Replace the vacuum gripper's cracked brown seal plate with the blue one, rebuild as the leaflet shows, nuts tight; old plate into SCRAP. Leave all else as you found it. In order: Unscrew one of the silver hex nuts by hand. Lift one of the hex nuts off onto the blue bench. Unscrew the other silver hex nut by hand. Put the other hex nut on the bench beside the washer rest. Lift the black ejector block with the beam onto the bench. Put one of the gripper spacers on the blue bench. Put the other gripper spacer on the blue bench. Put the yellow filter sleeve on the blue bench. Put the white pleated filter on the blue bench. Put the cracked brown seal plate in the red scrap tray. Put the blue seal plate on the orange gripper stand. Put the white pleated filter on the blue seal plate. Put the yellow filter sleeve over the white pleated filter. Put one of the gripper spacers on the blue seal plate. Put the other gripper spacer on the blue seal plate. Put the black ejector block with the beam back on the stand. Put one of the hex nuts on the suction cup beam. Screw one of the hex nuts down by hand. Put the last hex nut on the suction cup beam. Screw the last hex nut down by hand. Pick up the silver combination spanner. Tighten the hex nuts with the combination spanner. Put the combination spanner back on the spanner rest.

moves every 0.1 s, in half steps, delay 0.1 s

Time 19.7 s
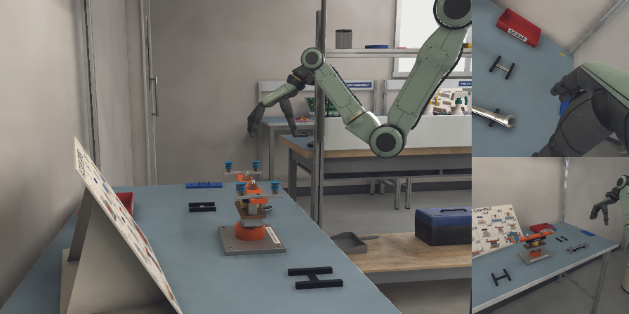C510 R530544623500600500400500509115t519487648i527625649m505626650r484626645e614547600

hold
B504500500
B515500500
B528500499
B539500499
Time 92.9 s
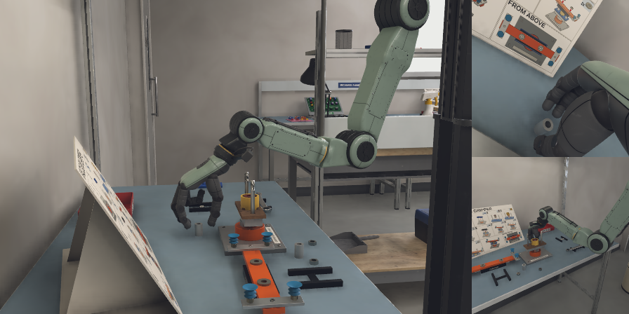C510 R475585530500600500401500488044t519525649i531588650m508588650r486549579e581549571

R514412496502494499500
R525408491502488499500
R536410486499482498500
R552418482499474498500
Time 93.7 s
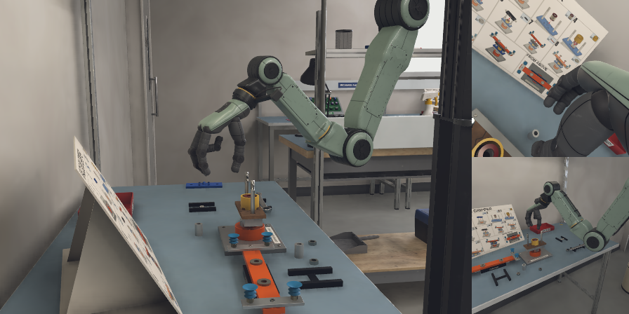C510 R491551524499600500407499463056t519519649i531594650m508593650r486549579e578548568

R559492478501470497500
R547520482499478498500
R534544487499484498500
R522566494501490497500
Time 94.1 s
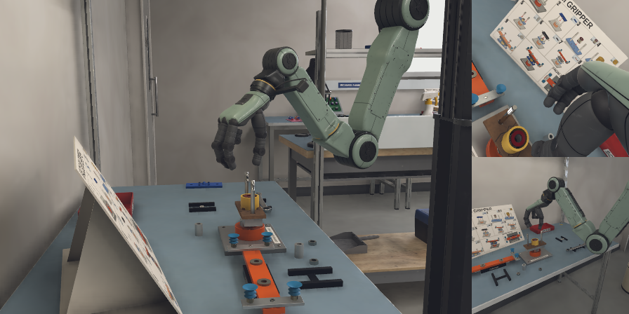C510 R504549520499600500417499444056t519519649i531594650m508593650r486549579e583550569

R510576497499494498500t500503500i500499500m500498500
R503570498t500506500i500495500m500495500
R501554502
R501536502t500504500i500496500m500495500
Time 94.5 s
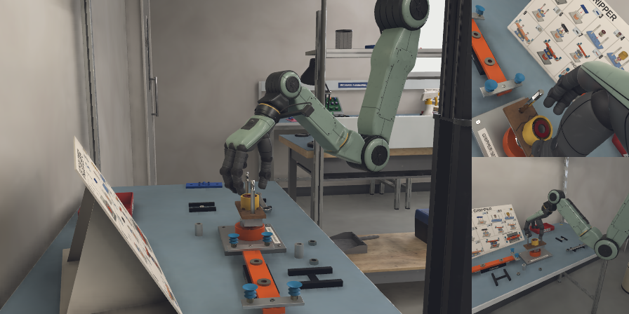C510 R507564519500600500420500439051t519521649i531592650m508591650r486549579e592553574

R500524500t500504500i500496500m500495500
Ri500496500m500495500
R500504500t500504500i500496500m500495500
Rt500499500i500496500m501500500
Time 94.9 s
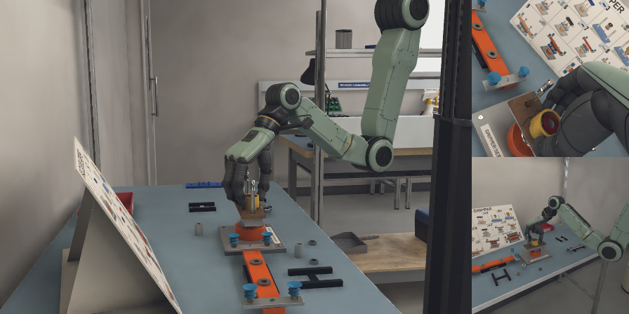C510 R507569519500600500420500440041t519526649i531586650m508585650r486549579e595554575

Ri500496500m500501500
Ri500496500
Rt500503500i500501500m500498500
R500498500t501507499i500499500m500496499r500500498
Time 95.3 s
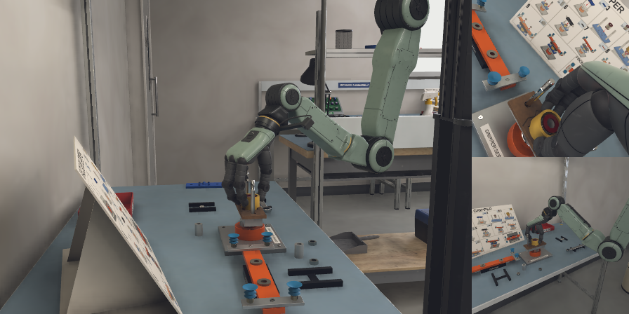C510 R507569519500600500420500440040t519525649i531582650m508585650r486549579e595554575

R500490500t501506499m500497499r500500496
R500478500t500506499i499497499m500497499
R500464500m500496499r500500497
R500450500t500507499i499496499r500500497
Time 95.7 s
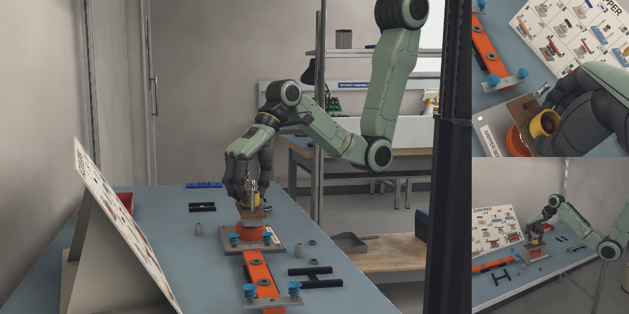C510 R507566519500600500420500440037t520527649i531583650m508584650r486549576e594554575

R498440501r500500497
R499434505502502499500r500501497
R498432517502508499500t500509499m500496499r500501497
R496434530500514500500r500501497
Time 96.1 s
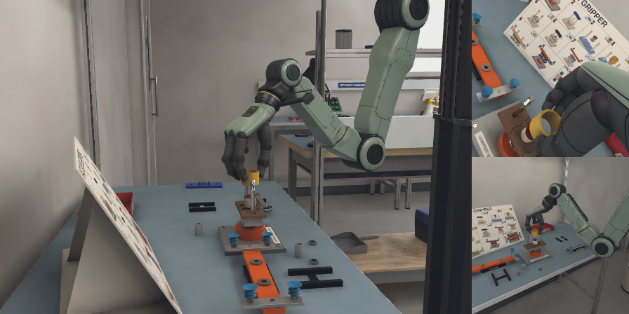C510 R507553520500600500419500441037t519527649i530582650m508584650r486549572e587552572

R493452548500520500500t500510498i500496499m500495498r500501497
R492474567502528499500i500495499
R491496577501532497500r500501498
R490514579500534500500r500501499
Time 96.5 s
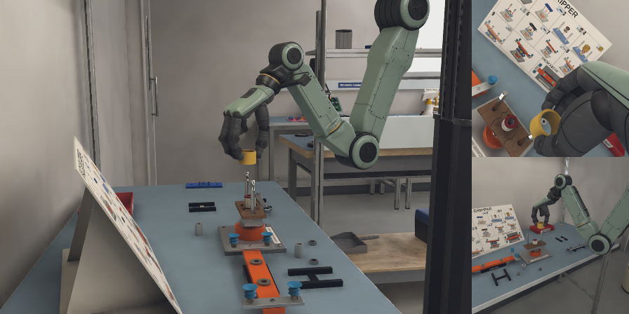C510 R505544531500600500410500456036t519527649i531582650m508584649r486551569e583550572

R490532579500536500500
R491548577502534499500
R493568564503528501500
R495586547503520501500
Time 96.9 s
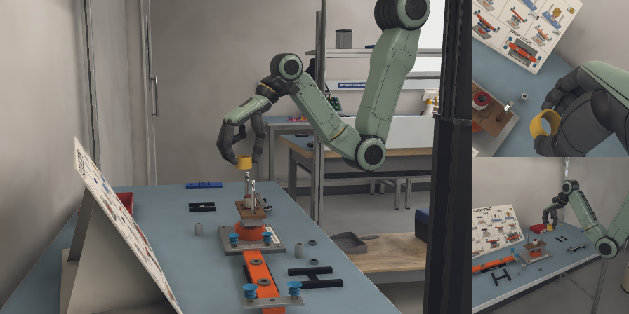C510 R503552548500600499402500480036t519527649i531582650m508584649r486551568e590553578

R496598525503512501500
R499600510
R501598502
R502592499
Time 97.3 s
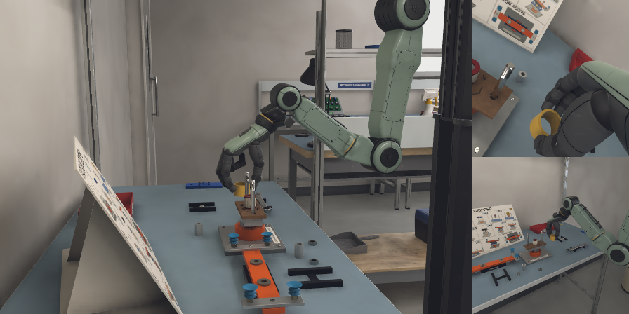C510 R502573553501600500401501488036t519527649i531582650m508584649r486551568e603556582

R502576499
R502558499498500501500t501507499i499497500m500496500
R501538497t500502500i500499500m500499500
R501524497t500499500i500500499m500500499
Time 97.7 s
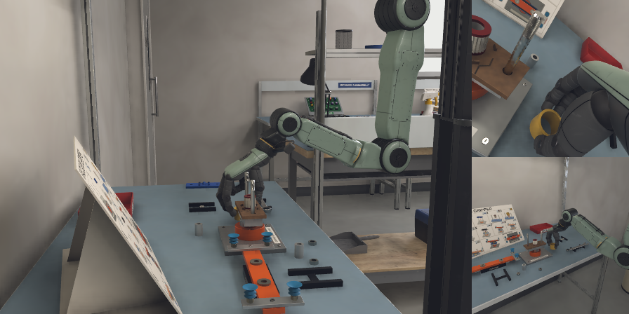C510 R503588553501600500401501488037t519527649i531583650m508584650r486551568e610556584

R500510500i500501500m500501500
R500504500i500501500m500501500
R500500500t500499500i500502500m500501500
Rt500497500i500503500m500503500
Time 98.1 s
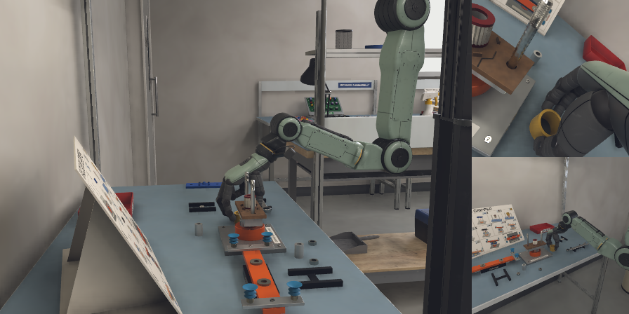C510 R502590553500600500401500488040t519525649i531584650m508585650r486551568e611556585

Rt500493500i500507500m500507500r500499503
Ri500508500m500507500r500498507
Rm500505500r500497508
Ri500503500r500498507
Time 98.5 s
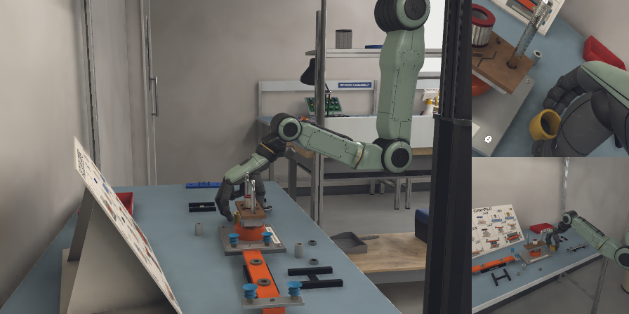C510 R502590553500600500401500488053t519519649i531591650m509592650r486550573e611556585

R500498500r500499505
R500490500
R500478500t500503500i500499500m500498500r500500502
R501460497t500506500i500495500m500495500
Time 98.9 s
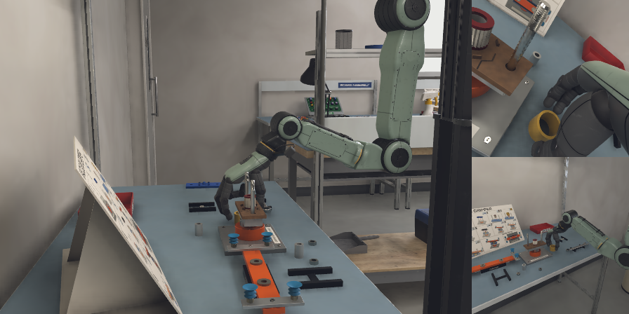C510 R503588553500600500401500488055t519518649i531593650m509593650r486548579e611556585

R500442493500496500500
R501430478500490500500t500505500i500495500m500495500
R504424463500484500500t500501500i499500500m500499500
R507432443502476499500t501505499i499498500m500498499r500500499
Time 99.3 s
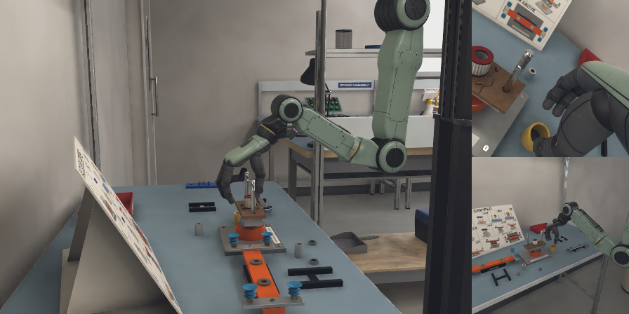C510 R503575550500600500401499483044t519525649i531587650m508587650r486548580e607556583

R508444426502468499500t500501500i500498500m500499500r500501500
R509456419499464498500t500502500i500499500
R509462419499464498500t500505500i500498500m500497500r500500498
R509468423499466498500t500501500i500501500m499500500r500499500
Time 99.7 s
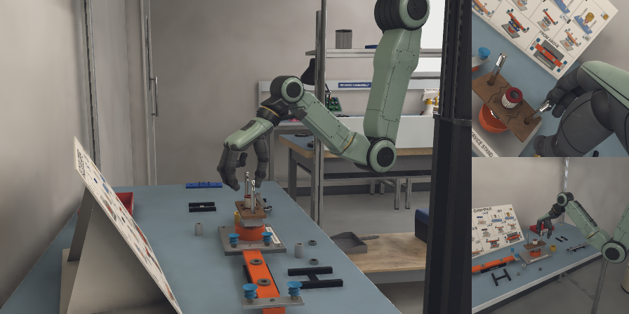C510 R505563534500600500408500460040t519527649i530586650m508586650r486549579e598555579

R509476431500470500500t500499500i500499500
R506496446500476500500m500501500r500500502
R504518463497482499500t500501500m500499500
R502534480497490499500t500504500i500496500m500496500
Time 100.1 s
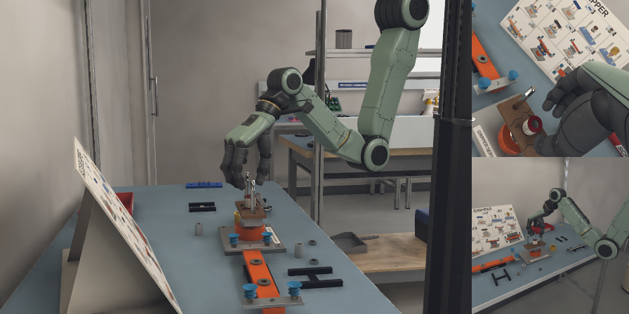C510 R507561520500600501419500442039t519527648i530585650m508586649r486548580e591553574

R503544494m500496500
R502536499t500504500i500496500m500496500
R500524500t500503500i500496500m500496500
R498512501t500503500i500496500m500496500
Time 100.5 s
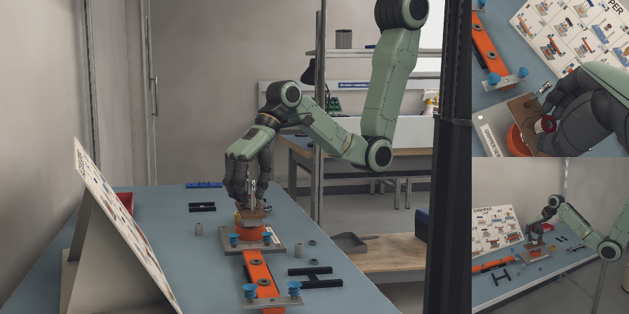C510 R507568519500600500420500440030t520532648i530581650m508581649r486548580e594554575

Rt500503500i500496500m500496500
R500500500t500504500i500496500m500496500
Ri500496500m500496500
Rt500499500i500496500m501500500
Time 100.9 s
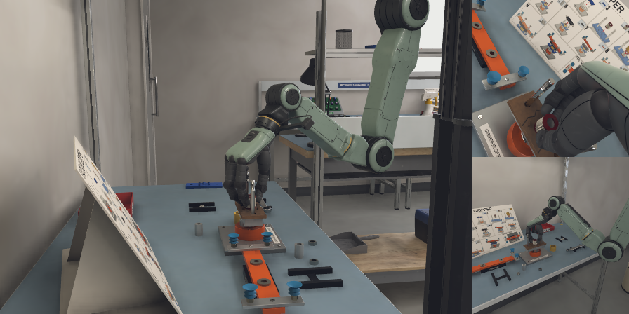C510 R507569519500600500420500440022t520535649i530576650m508577650r486548580e595554575

Ri500496500m500501500
R500498500i500496500
R500490500t500503500i500500499m500498500
R501478502t500508498i500500499m500496499r500500497
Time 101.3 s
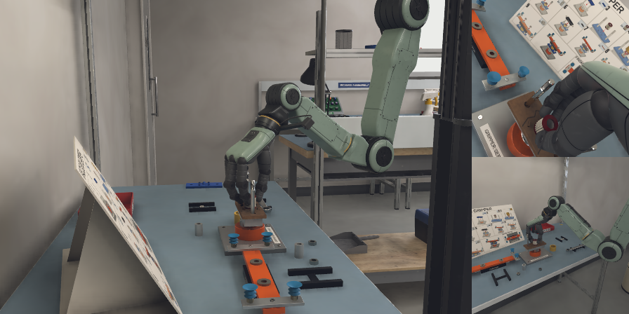C510 R507569519500600500420500440022t520533649i531572650m508577650r486548580e595554575

R503458501t500507499m500497499r500500496
R504442500500502500500i500498500
R514446501500508500500t500505499m500497499r500500496
R527462503500514500500t500506499i499497500m500496499
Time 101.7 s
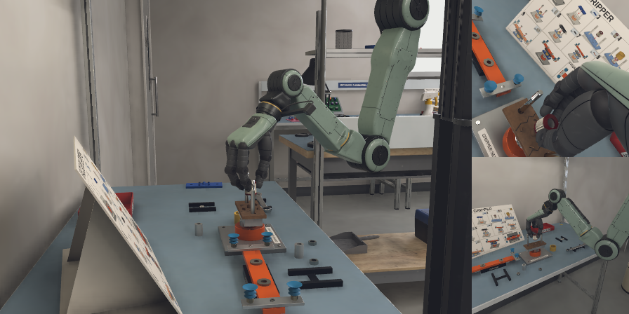C510 R508559519500600500419500441019t520536649i531573650m508576650r486548576e591553573

R545488506502522499500t500507498i499497499m500495498r500500497
R560514507502530499500t501508498i499496499r500501497
R568536507500534500500t501509498m500495498r500501497
R573550507500536500500r500501497
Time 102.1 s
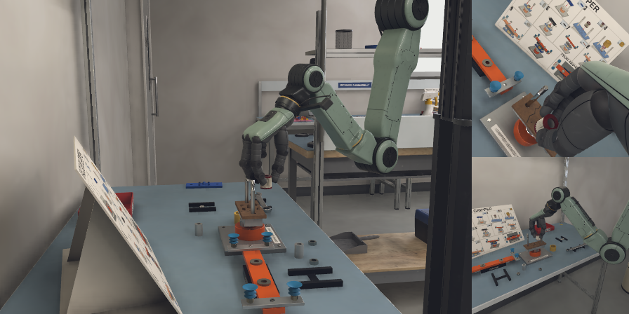C510 R518559520499600500409500458019t520536649i530573650m508576650r486549572e598554574

R571562508499536498500r500501497
R565572509499532498500
R550580506502524499500
R533584504502516499500r500502499
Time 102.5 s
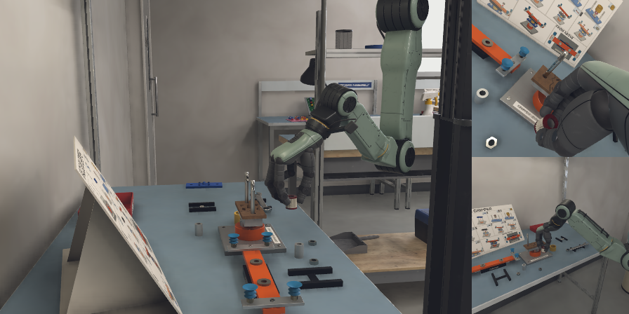C510 R533573522500600500402500482018t520537649i530573650m508576650r486550569e614556585

R515574503500508500500
R505560501t500507498i500497499m500496499r500501499
R502540499t500502500i500499500m500499500r500499500
R502524499t500499500i500501500m500501500r500498501
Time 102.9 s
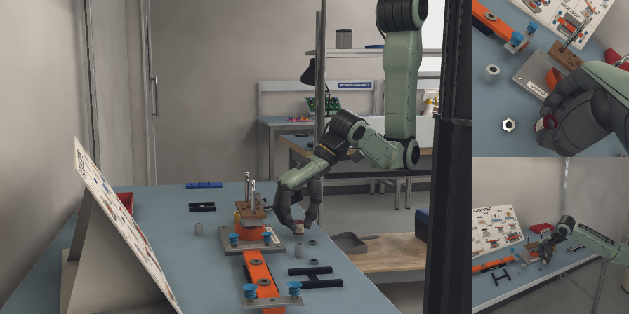C510 R537588523500600501401500487019t520537649i531573650m509576650r486552568e620556592

R500510500
Rt500499500i500501500
R500500500i500501500m500501500
Rt500497500i500503500m500503500
Rt500494500i500509500m500507500r500499503
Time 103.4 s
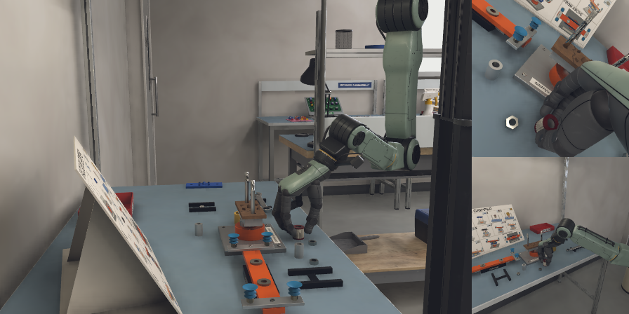C510 R537590522500600500401500487022t520534649i531574650m508578650r486550569e621556593

Rt500492500i500511500m500508500r500499507
Rm500505500
Rt500497500r500499507
R500498500t500501500i501500500m500499500
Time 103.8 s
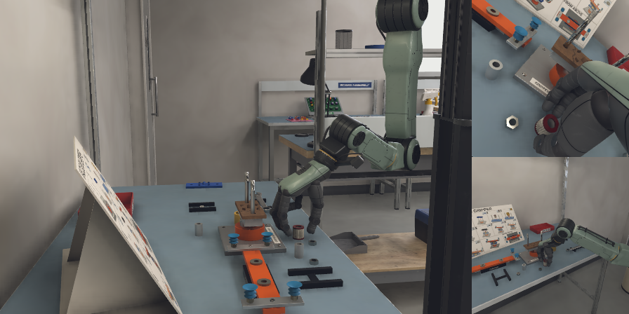C510 R537590522500600500401500487039t520527649i531585650m509585650r486549575e621556593

R500490500t500497500i500503500m500503500r500500503
R500478500t500494500i500506500m500506500
R500460500t500490500i500509500m500510500r500500501
R500442500t500489500i500510500m500511500
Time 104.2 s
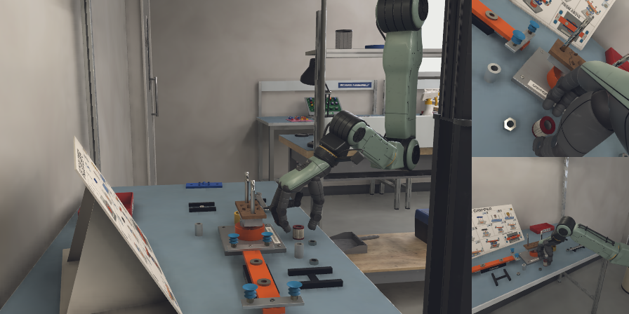C510 R537587522500600500401500487047t520523649i531590650m509589650r486548579e621556592

R499422498t500490500i500509500m500510500
R495408499
R482404497i500503500
R466410494
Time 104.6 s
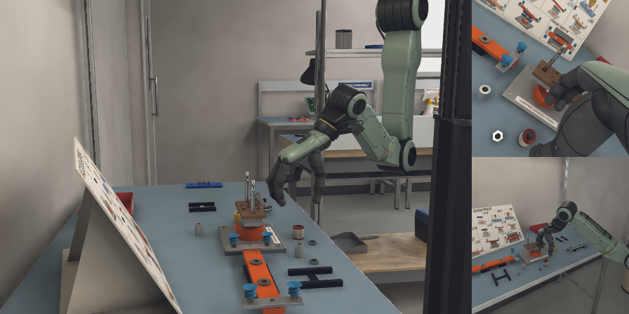C510 R536569522499600500401499487069t520512649i531600650m509601650r486548580e616556587

R445426488
R424446484
R414468483502502499500
R416488482
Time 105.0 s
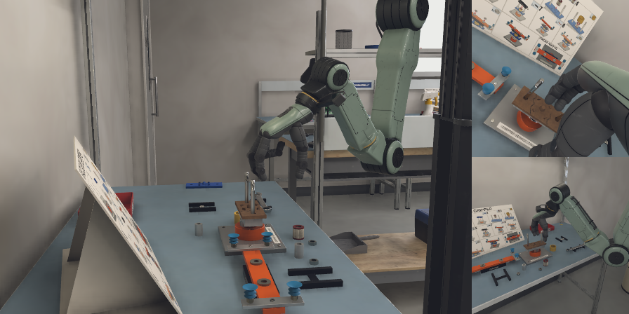C510 R522554519500600500401500487070t520511649i531600650m509601650r486548580e601555573

R429514485
R446536490
R466560494
R485574497
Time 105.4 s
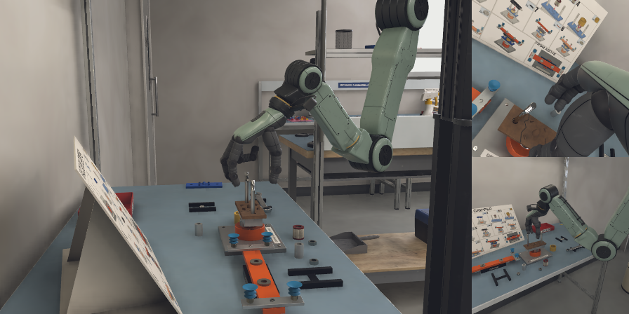C510 R508559516501600501401501488070t520511649i531600650m509601650r486548580e591552567

R496570500
R500558500t500502500i500498500m500498500
R502540499t500505500i500495500m500495500
R503526501498500501500
